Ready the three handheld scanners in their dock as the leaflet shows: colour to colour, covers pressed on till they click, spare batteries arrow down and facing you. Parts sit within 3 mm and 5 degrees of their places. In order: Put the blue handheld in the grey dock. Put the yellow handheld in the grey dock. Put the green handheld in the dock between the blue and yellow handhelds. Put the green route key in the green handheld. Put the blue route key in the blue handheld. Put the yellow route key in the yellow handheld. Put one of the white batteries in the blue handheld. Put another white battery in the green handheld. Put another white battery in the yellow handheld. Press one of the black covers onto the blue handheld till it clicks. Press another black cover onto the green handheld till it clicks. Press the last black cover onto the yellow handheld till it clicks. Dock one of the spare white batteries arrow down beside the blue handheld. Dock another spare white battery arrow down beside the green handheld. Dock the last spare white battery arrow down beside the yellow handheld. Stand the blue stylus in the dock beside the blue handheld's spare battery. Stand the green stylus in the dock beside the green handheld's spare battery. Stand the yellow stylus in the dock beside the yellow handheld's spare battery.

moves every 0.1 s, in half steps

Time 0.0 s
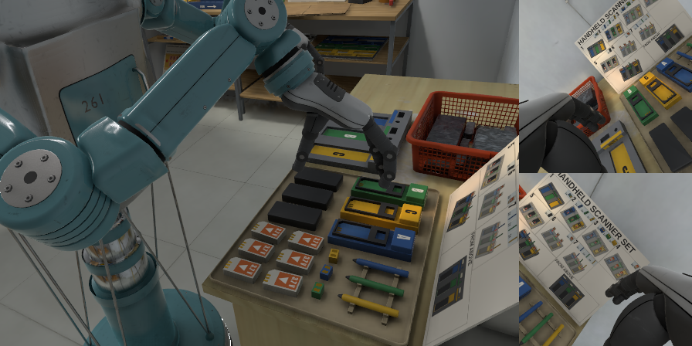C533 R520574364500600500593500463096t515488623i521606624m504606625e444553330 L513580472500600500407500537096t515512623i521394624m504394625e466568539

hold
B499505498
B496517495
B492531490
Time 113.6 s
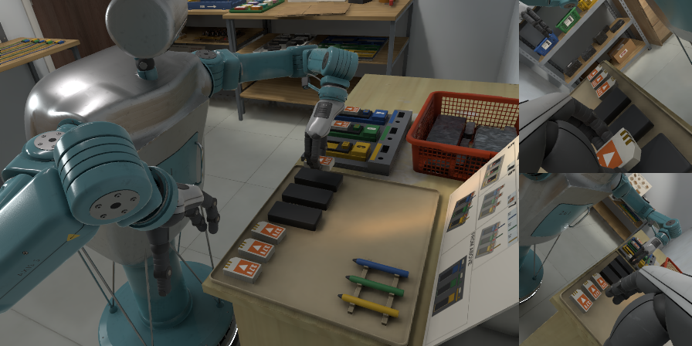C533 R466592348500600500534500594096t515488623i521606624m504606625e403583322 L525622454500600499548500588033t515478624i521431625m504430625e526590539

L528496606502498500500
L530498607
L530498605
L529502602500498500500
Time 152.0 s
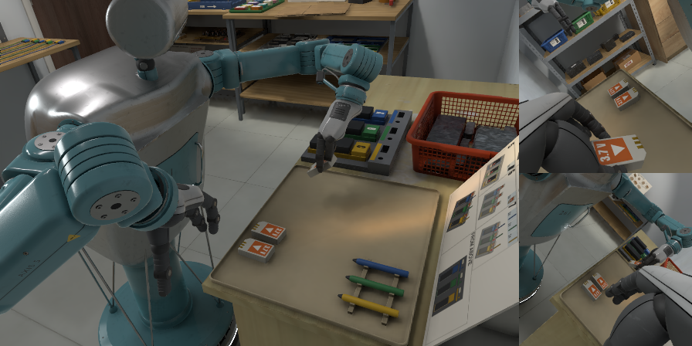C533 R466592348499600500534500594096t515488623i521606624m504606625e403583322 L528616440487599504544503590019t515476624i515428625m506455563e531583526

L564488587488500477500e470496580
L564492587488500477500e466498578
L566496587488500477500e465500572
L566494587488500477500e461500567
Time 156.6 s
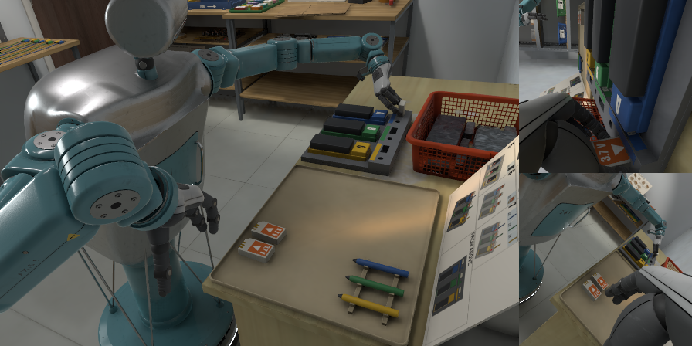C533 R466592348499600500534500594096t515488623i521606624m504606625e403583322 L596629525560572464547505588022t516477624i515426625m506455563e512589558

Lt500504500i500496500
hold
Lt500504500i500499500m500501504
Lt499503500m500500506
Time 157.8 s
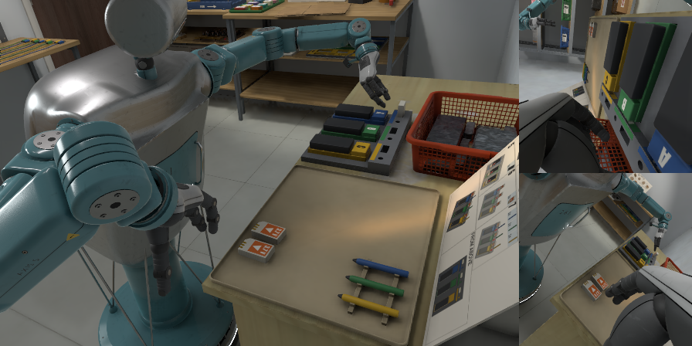C533 R466592348499600500534500594096t515488623i521606624m504606625e403583322 L580619517551580469546504589028t515483624i515423625m506457574e502583568

L437502409514502527500
L437502407514502527500
L437502407516502527500
L437502407516502529500e534506472
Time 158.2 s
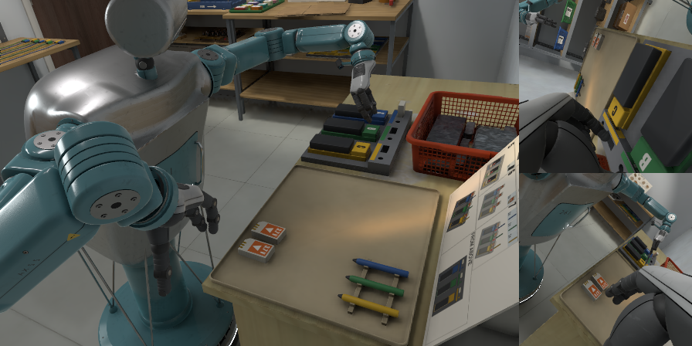C533 R466592348499600500534501594096t515488623i521606624m504606625e403583322 L566620498534592479546503589028t515483624i515423625m506457574e505584565

L437502409514502529500e541506465
L437502409514502527500e543504461
L437504407516502527500
L437504407516502527500
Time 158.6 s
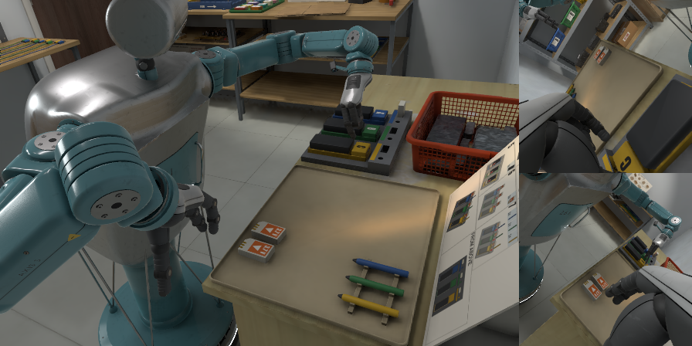C533 R466592348499600500534501594096t515488623i521606624m504606625e403583322 L552621479515598490547502588028t515483624i515423625m506457574e514585557

L435504409514502529500
L437504409514502527500
L437506407514502527500
L437506407516500527500e542504417
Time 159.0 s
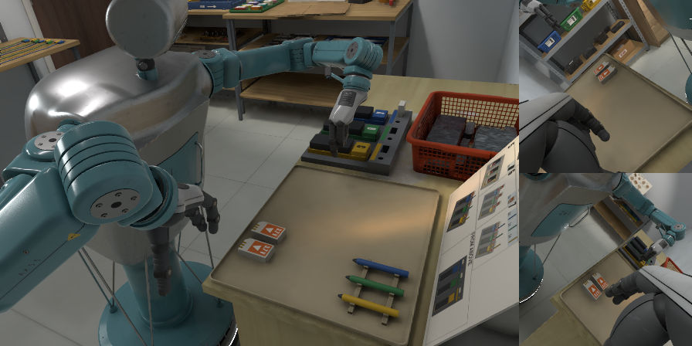C533 R466592348499600500534501594096t515488623i521606624m504606625e403583322 L537622460495600501548501588028t515483624i515423625m506457574e525587541

L437504409516500527500e539502413
L437504409514502527500e533506408
L437508407514502527500e527510404
L437506407514500527500e519510401
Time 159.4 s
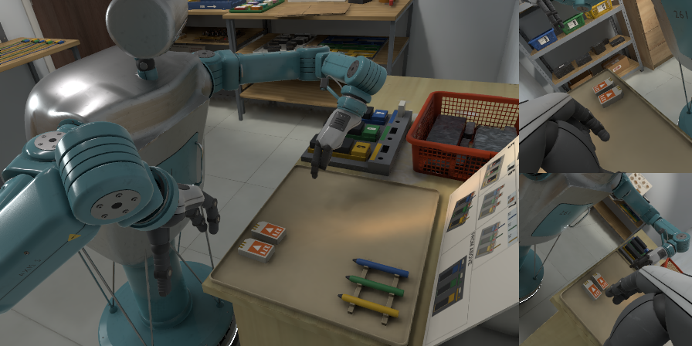C533 R466592348499600500534501594096t515488623i521606624m504606625e403583322 L522623440475596514549500587028t515483624i515423625m506457574e532588521

L437506409514500527500e512512399
L437506409514502527500e504514396
L437508409514502527500e496516393
L437508409514500527500e488516393
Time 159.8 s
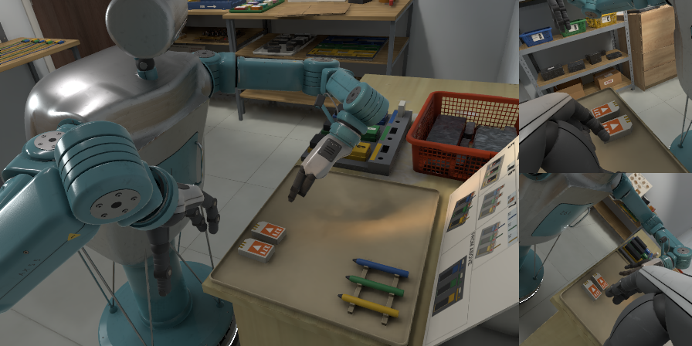C533 R466592348499600500534501594096t515488623i521606624m504606625e403583322 L510623424459588523550500587028t515483624i515423625m506457574e533591499

L435508409514500527500
L435512409514500525500
L437518409514500523500
L445524424509500517500
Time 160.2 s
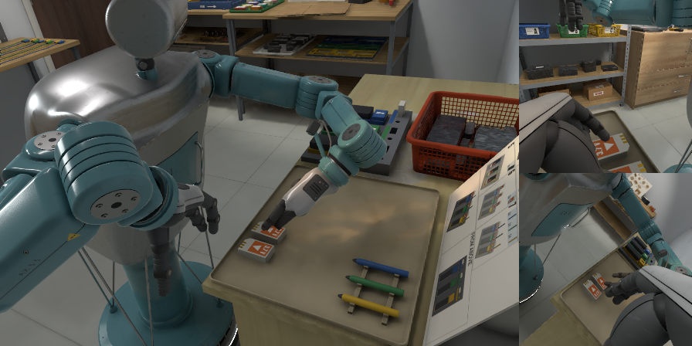C533 R466592348499600500534501594096t515488623i521606624m504606625e403583322 L494626402441573534550500587028t515483624i515423625m506457574e526596475

L458530445504500506500
L476524470e482504471
L491510487
hold
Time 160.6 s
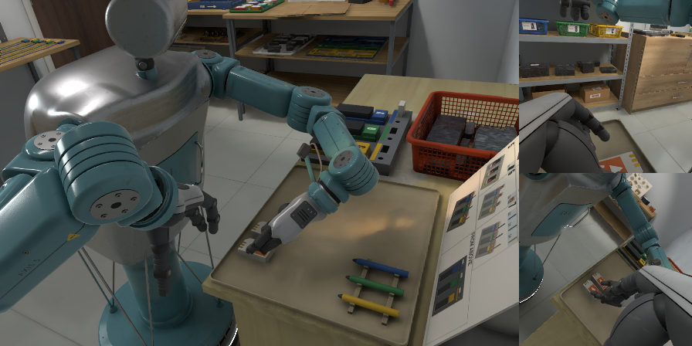C533 R466592348499600500534500594096t515488623i521606624m504606625e403583322 L487630394439571536550499586028t515483624i515423625m506457574e521597467

hold
L502514502
L502528502
L502536502
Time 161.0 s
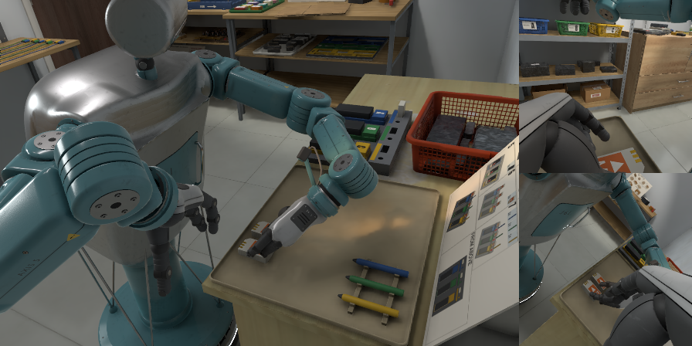C533 R466592348499600500534500594096t515488623i521606624m504606625e403583322 L488632394439571536550500586028t515483624i515423625m506457574e521599467

L500532500t500497500i500502500
L500522500t500495500i500504500
L500512500i500504500
L500506500t500496500i500504500
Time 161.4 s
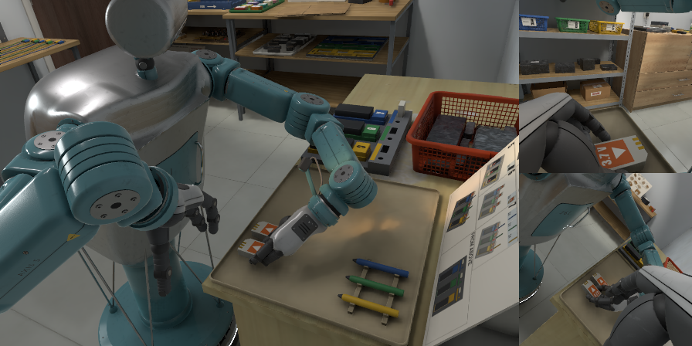C533 R466592348499600500534500594096t515488623i521606624m504606625e403583322 L488638395439571536550500586023t516480624i515426625m506457574e520602467

Lt500496500i500504500
Lt500501500i500504500
Lt500498500i500501500
Lt500493499i501506499m500500499
Lt500487497i501511497m500500497
Lt500486497i501512497
Lt500488498i501511498m500500497
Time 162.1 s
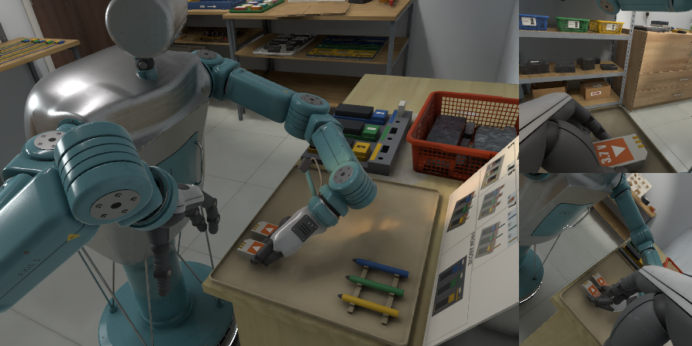C533 R466592348499600500534500594096t515488623i521606624m504606625e403583322 L488638395439571536550500586019t516477624i515429625m506457571e520602467

L500496500t500493499i501506499m500500497
L500474500m500500497
L504448502498500500500m500500497
L520434524494500494500m500500497e528460532
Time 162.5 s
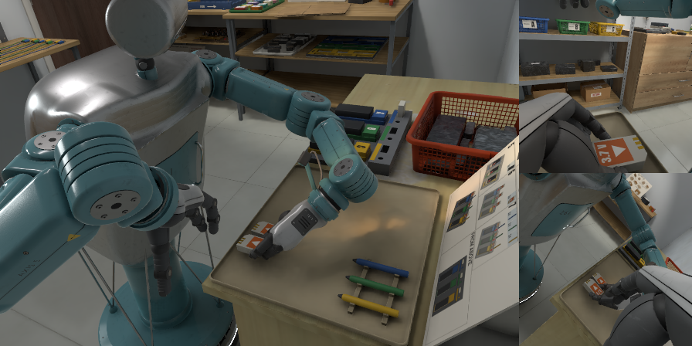C533 R466592348499600500534500594096t515488623i521606624m504606625e403583322 L488634395439571535550500587020t515477624i516429625m506457568e521599468

L541436547491500485500i500508499m500500497e542454559
L557452568488500477500t501491498i501510498m500500497e546460584
L566470579484500473500t501489498i501511498m500499498e541470597
L570476585482498471500t501487497i501512497e532472605
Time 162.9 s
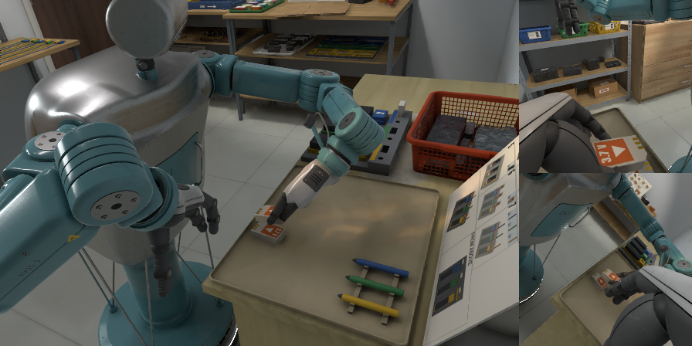C533 R466592348499600500534500594096t515488623i521606624m504606625e403583322 L498623405449581529550500587019t515477624i515429625m506457564e530591484

L570478587482498469500t502486497i502514497m500499499e524474606
L572480586482500469500t502484496i502515496m500499499e514476603
L572482586484500469500e507480601
L570480585484500469500e499482598
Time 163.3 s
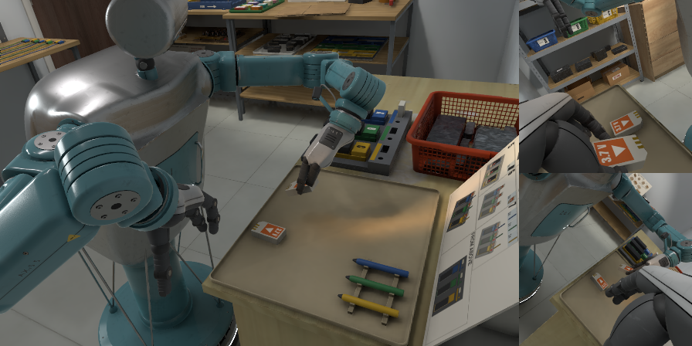C533 R466592348499600500534500594096t515488623i521606624m504606625e403583322 L516619425472595515549501587020t516477624i515429625m506455563e534586507

L570482585484500469500e491486600
L570482585482500469500e483488597
L570484585482498469500e475492596
L570486585482498469500e469496592
